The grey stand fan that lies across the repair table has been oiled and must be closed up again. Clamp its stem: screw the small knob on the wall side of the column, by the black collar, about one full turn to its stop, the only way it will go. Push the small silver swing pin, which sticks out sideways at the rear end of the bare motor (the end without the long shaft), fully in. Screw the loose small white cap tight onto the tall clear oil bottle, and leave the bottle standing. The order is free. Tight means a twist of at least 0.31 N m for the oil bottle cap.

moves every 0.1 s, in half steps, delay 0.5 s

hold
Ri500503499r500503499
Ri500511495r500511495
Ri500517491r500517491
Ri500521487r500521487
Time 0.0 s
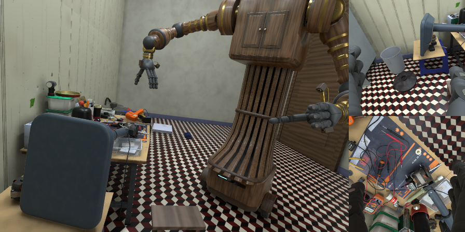C512 R458522545500600500579500439126t500425645i523574647m500574647r477574647e495427614 L589520389405519475482532593127t500576645i523426647m500426647r477426647e696490470

Ri500517489r500517489
Ri500511492r500511492
Ri500507494r500507494
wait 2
R498494481495514502500
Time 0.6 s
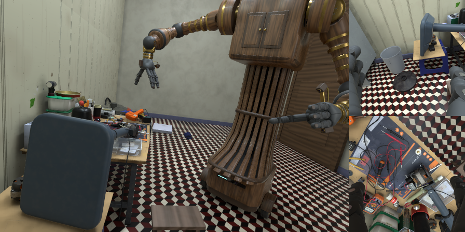C512 R458522545500600500579500439126t500425645i523592637m500574647r477592637e495427614 L590520389405519475482532593127t500576645i523426647m500426647r477426647e696490470

R497488452489538504500
R497480420482560505500i500501500r500501500
R495472397478574505500
R494468386476582504500
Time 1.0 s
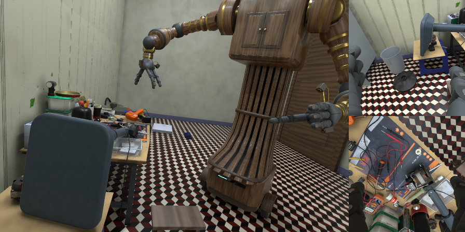C512 R458522545500600500579500439126t500424645i523601630m500574647r477601630e495427614 L590520389405519475483532593127t500576645i523426647m500426647r477426647e696490470

R494466381476588499500
R495464379476592495500
R497464380476596490500
R500462382479596488500
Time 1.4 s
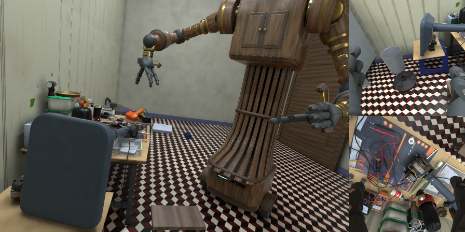C512 R457519532496599491554494416126t500424645i523603629m500574647r477603629e500447611 L589520389405519475483532593127t500576645i523426647m500426647r477426647e696490470

R502460383481596484500
R504458384484598483500
R506456385487598480500
R507454387489596481500
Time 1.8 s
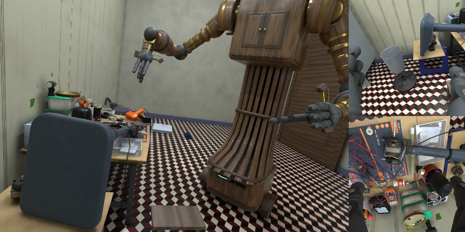C512 R456511506488597478489477403126t500424645i523603629m500574647r477603629e506473588 L589520389405519475483532593127t500576645i523426647m500426647r477426647e696490470

R509454391493596483500
R512456403495586487500
R515460420497568492500
R511474450499544497500
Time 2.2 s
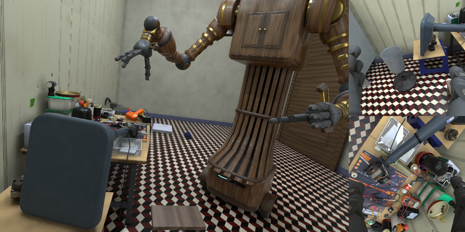C512 R456502480483596477424472441126t500424645i523603629m500574647r477603629e511482552 L589520389405519475482532593127t500576645i523426647m500426647r477426647e696490470

R505488480500518500500
hold
hold
hold
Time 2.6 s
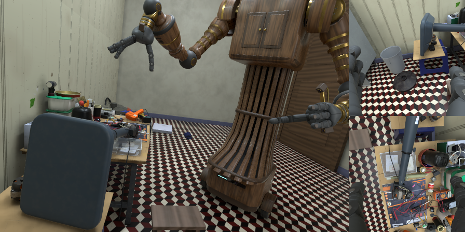C512 R458492457482597484402482503126t500424645i523603629m500574647r477603629e517476522 L590520389405519475482532593127t500576645i523426647m500426647r477426647e696490470

R500502500500500500500 L500502500
R499508502e499510502 L500508500e500508500
R501518503e499520502 L500516500e503518499
R502526501e500528500 L500524500e503526499
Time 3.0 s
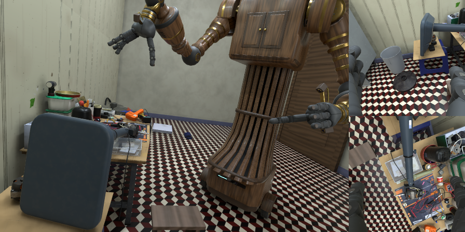C512 R459490453481597487403483516126t500424645i523603629m500574647r477603629e518475519 L589520389405519475483532593127t500576645i523426647m500426647r477426647e696490470

R500532500e500534500 L502532501e502534501
R500540500e500540500 L502540501e500540500
R500546500e501544503 L500546500e497544501
R500550500e503544504 L500550500e495544502
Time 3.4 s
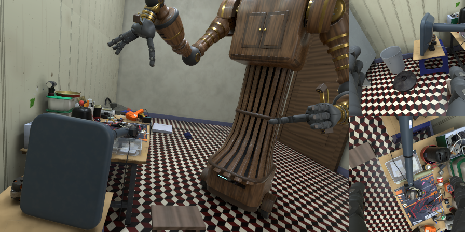C512 R459491453480597487403483516126t500424645i523603629m500574647r477603629e518477519 L589522389405519475482532593127t500576645i523426647m500426647r477426647e696492470

R500548500e501544503 L500548500e495542502
R500542500e502542501 L500540500e498542499
R500538500e500542500 L500538500e500540500
R500538500e500540500 L500540500e500540500
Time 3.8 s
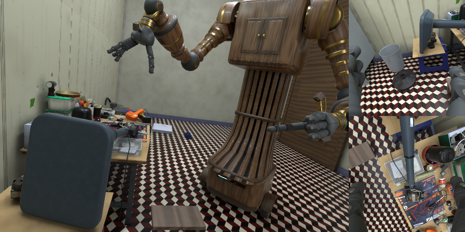C512 R459500453480597487403483516126t500424645i523603629m500574647r477603629e518486519 L590530389405519475483532593127t500576645i523426647m500426647r477426647e696500470

R500538500e500540500 L500538500e500540500
R500540500e500540500 L500538500e500540500
R500538500e500540500 L502538501e502540501
R500540500e500542500 L502542501e500540500
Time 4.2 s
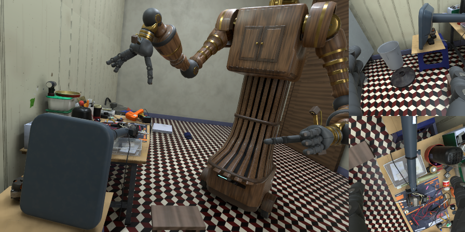C512 R459510453481597487403483516126t500424645i523603629m500574647r477603629e518495519 L589540389405519475482532593127t500576645i523426647m500426647r477426647e695510470

R500538500e500542500 L500540500e500542500
R502542501e500542500 L500540500e500542500
R500540500e500542500 L500538500e500540500
R500540500e499542502 L500540500e500540500
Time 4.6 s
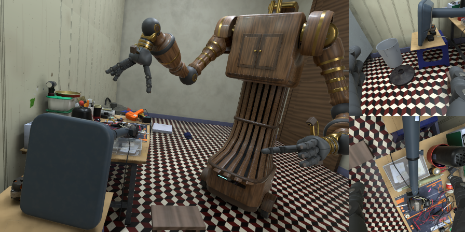C512 R459519453481597487403483516126t500424645i523603629m500574647r477603629e518504519 L589549389405519475482532593127t500576645i523426647m500426647r477426647e695519470

R500538500e500540500 L500540500e500540500
R500540500e499540502 L499540502e499540502
R500538500e500540500 L499538502e500540500
R499538502e500540500 L500538500e500540500
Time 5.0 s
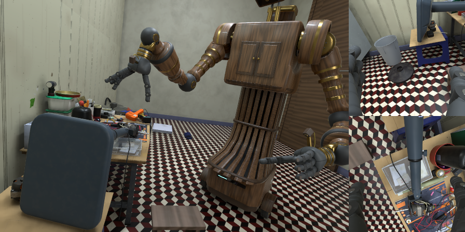C512 R459528453481597487403483516126t500424645i523603629m500574647r477603629e518513519 L590558389405519475482532593127t500576645i523426647m500426647r477426647e695528470

R500538500e500540500 L501540498e501540498
R500538500e500540500 L500538500e501540498
R502540501e500542500 L502540501e502540501
R502540501e500542500 L502540501e502540501
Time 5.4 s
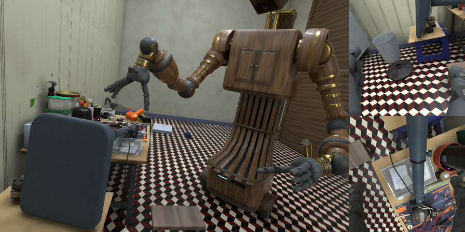C512 R459537453481597487403483516126t500424645i523603629m500574647r477603629e518522519 L589567389405519475482532593127t500576645i523426647m500426647r477426647e695537470

R500540500e500542500 L500540500e500542500
R500540500e500542500 L500540500e500542500
R500540500e500542500 L500540500e500542500
R500536500e498540499 L500536500e503540499
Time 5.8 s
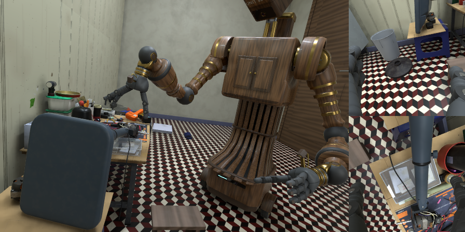C512 R459546453480597487403483516126t500424645i523603629m500574647r477603629e518531519 L589576389405519475483532593127t500576645i523426647m500426647r477426647e695546470

R500528500e496536498 L500528500e505538498
R500518500e498526499 L500518500e504526500
R499510502e500514500 L499510502e500514500
hold
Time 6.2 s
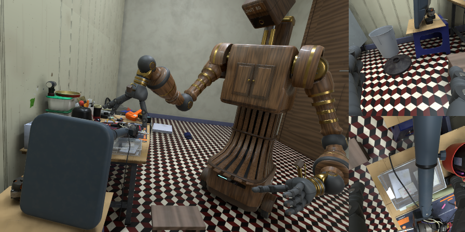C512 R459555453480597487403483516126t500424645i523603629m500574647r477603629e518540519 L590585389405519475482532593127t500576645i523426647m500426647r477426647e695555470

L500502500
hold
hold
R489524499
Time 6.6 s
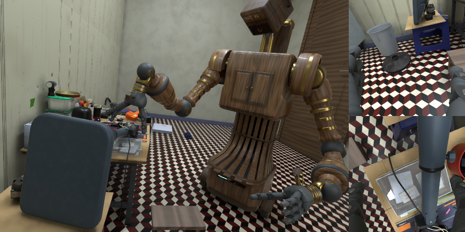C512 R459561453480597487403483516126t500424645i523603629m500574647r477603629e518546519 L590590389405519475483532593127t500576645i523426647m500426647r477426647e696561470

R479548498
R474558498
R475550497
R484528488
R494506481
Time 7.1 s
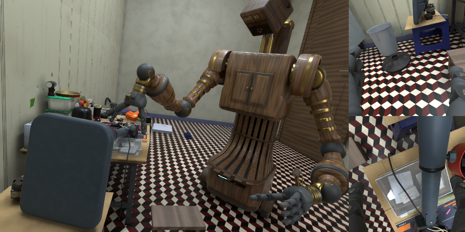C512 R458561453480597487403483516126t500424645i523603629m500574647r477603629e517546519 L589591389405519475482532593127t500576645i523426647m500426647r477426647e696561470

R501492485
R504486491
R505482489
R503480486
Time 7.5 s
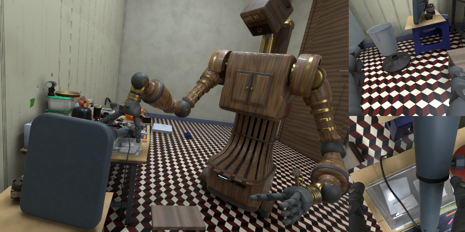C512 R453573452481597487403483516126t500424645i523603629m500574647r477603629e516546520 L589591389405519475483532593127t500576645i523426647m500426647r477426647e696561470

R502484483
R501490480
R499498479
R496504480
